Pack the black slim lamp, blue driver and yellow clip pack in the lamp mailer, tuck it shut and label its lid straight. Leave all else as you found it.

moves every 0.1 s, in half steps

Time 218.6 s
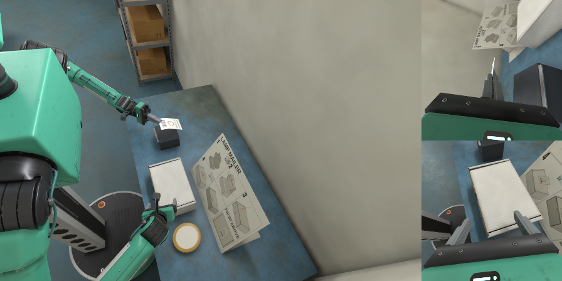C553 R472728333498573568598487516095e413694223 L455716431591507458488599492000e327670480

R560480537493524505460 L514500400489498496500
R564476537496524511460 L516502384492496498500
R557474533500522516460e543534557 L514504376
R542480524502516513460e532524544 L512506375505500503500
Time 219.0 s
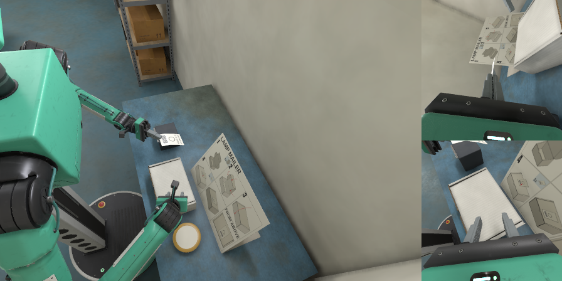C553 R485723341503575566600497499035e422702235 L459718405591504460490599487000e327687463

R526486515502508508460e523514527 L509508376511500504500
R510490506501504505476 L508510378515502506500
L508512378515504506500
L511512377
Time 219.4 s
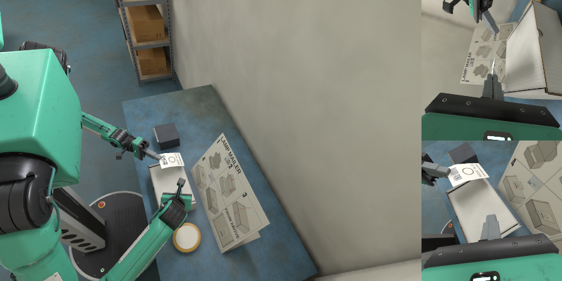C553 R488722342502575567600500496000e426704239 L462720381591512460486599497000e328701440

L514512381502504501500
L514512392498504499500
L511514409495502497500
L504522445
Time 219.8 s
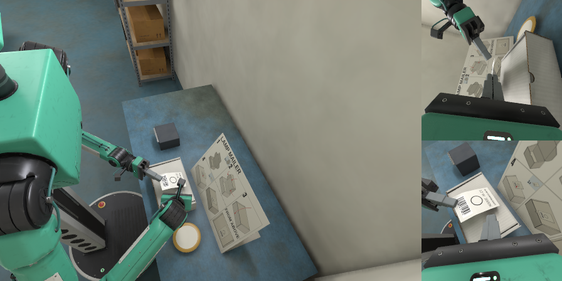C553 R488722342502575567600500496000e426704239 L465724355590510458487599495000e332709418

L500532477498502499500
L499534495
L497532501
L496520502
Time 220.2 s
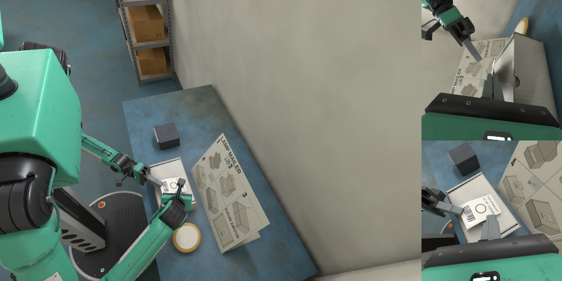C553 R488722342502575567600500496000e426704239 L465731353590510457487599495000e334710417

L497508501
L497502501
L499500502
hold
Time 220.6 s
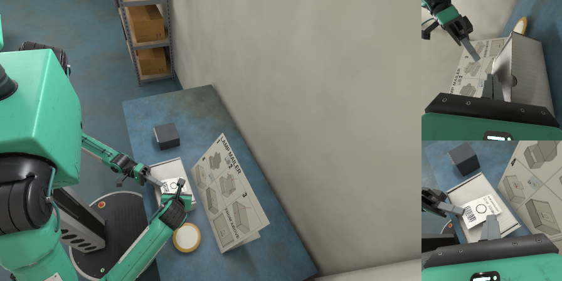C553 R488722342502575567600500496000e426704239 L466732353590510457487599495000e334710417

hold
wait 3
R499500502 L495498501
hold
hold
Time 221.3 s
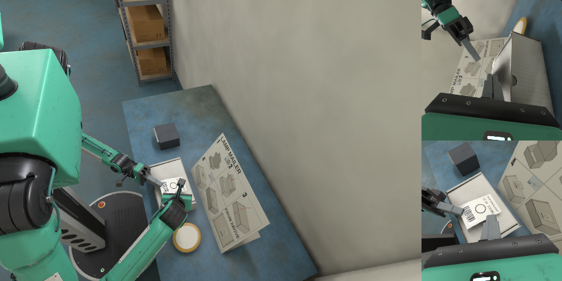C553 R488722342502575567600500496000e426704239 L465732354590510457487599495000e334710417

hold
R497520533 L500498500500498500500
R497542565 L501498498
R494546566 L502500497500498500500
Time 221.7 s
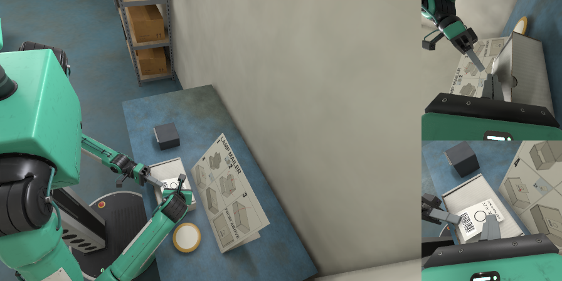C553 R488729351502574567600500496000e426707245 L466732353590510458487599495000e334710416

R492538553 L501500498500496500500
R491532536
R491528523e487512522 L497498498
R494524510
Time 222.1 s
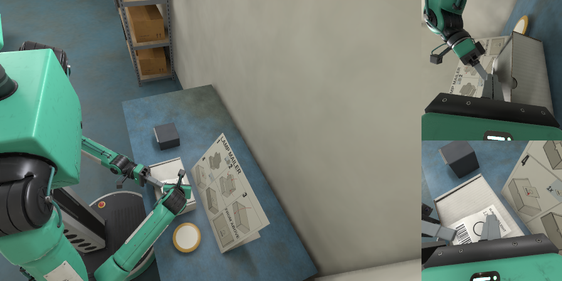C553 R486736358502575567600500496000e425710253 L466732353591510460487599495000e333710413

R495518504
R497510501
L497498501498500499513
hold
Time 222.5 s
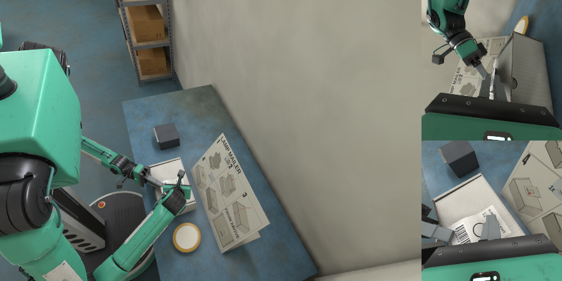C553 R486737358503574567600500496000e424711253 L466732353591509460487599494013e333709413

R497510501
hold
hold
hold
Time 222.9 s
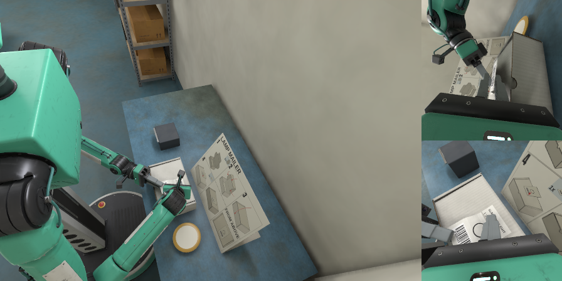C553 R486737358503574567600500496000e424711253 L466732353591509460487599494013e333710413

hold
L495498504
L487498506
L477498512
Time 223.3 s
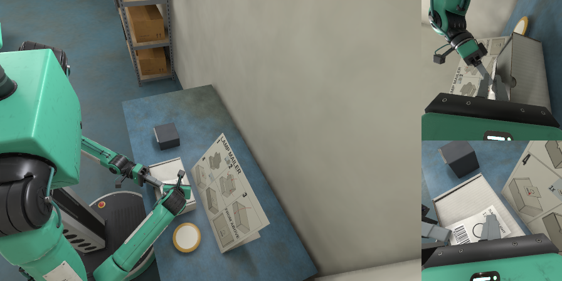C553 R486737358503574567600500496000e424711253 L464731353591509460487599494013e332709414

L468494516
R496504500 L462486517
R492498498 L461478515
R481486493 L464466509
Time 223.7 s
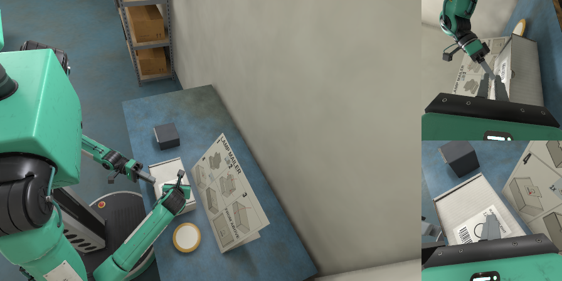C553 R486737358503574567600500496000e424711253 L457729357591510460487599494013e325705417

R471476490 L469458505
R466490487 L471456502
R464512486 L474456501
R475520490 L477458500
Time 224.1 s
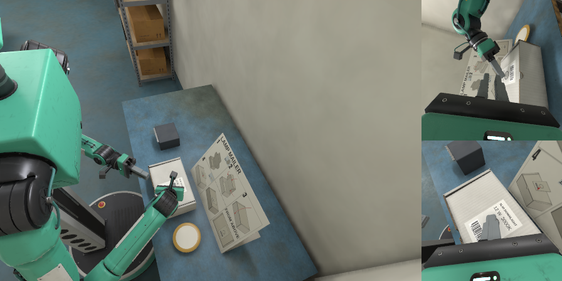C553 R478736355502575567600500496000e419710249 L450718357591510460487599494013e318701417

R489518496 L478458501501500498532
R497512501 L481458501
R496508500 L485458498500500500500
R486496496 L486458496
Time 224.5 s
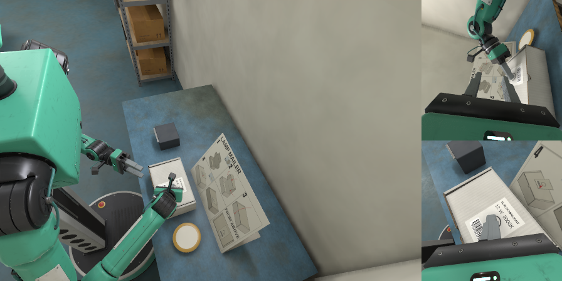C553 R477737355503574567600499496000e418709248 L447709357591510460487599495045e313697416

R476482493 L489458496e488492500
R471478490 L492458498e495496501
R468488488 L496460500
R472506488e470494487 L498476499
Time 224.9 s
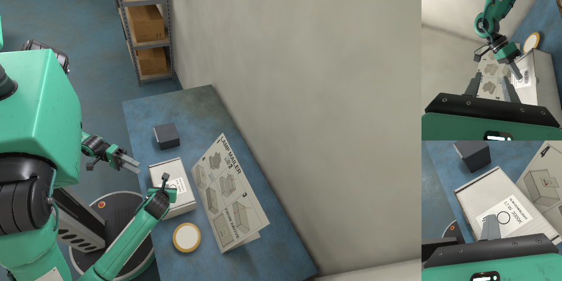C553 R471734352502575567600500497000e414708244 L445700357591510460487599495045e311695416

R479518492 L500492500
R486520496 L499498502
R494516499
hold
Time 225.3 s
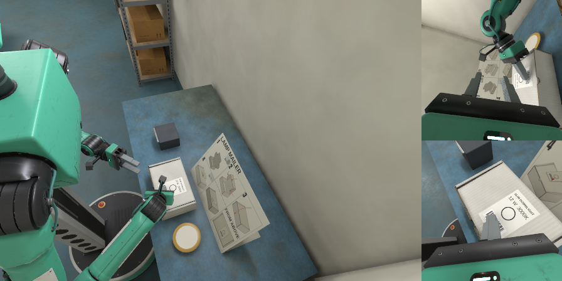C553 R469737352503574567600500497000e410707243 L445700357591510460487599495045e311695416

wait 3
L500500500
L503500499
hold
hold
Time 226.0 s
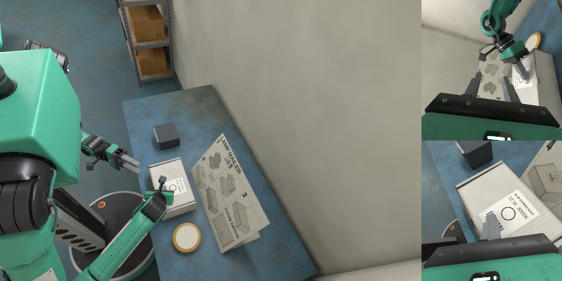C553 R469737352503574567600499497000e410707243 L446700356591510460487599495045e311696415

hold
R498490499
R500468493499500502510
R508436479500500500508
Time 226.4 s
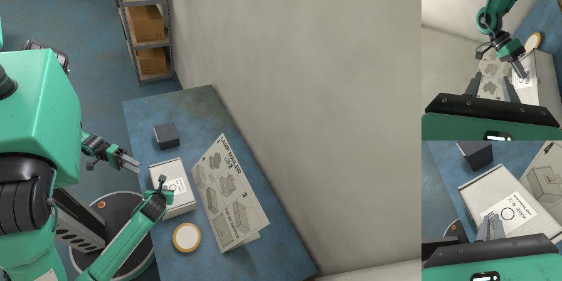C553 R469732350502574567600500497007e411707242 L446700357591510460487599495045e311696415

R513414461500500500540
R519412447500500500540e530474460
R525418433500500500540e528466452
R526428427500498500522e525458441
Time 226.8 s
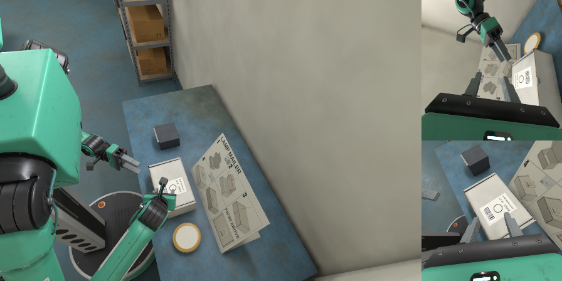C553 R474713337503574567600500496060e417701233 L446700356591510460487599495045e311696416

R524438426e519452439
R520456442
R513472461
R507486483
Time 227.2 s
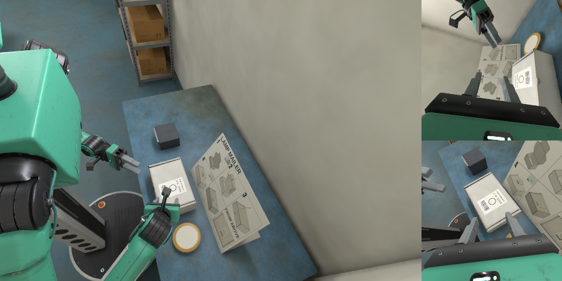C553 R478705326502574567600500497060e420693222 L446700356591510460487599495045e311696416

R502496497
hold
hold
hold
